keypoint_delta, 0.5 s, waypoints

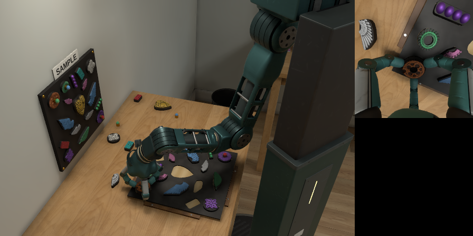R -113 890 782, -3 100 2, 95 3 -30, 46, tips 0 -31 138, 27 16 137, -27 16 137. Base. Camera 906, 0 61 79, 100 0 0

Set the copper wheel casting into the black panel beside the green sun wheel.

R500505500514501495486500504t500506497i494495498m506495498 B500500500
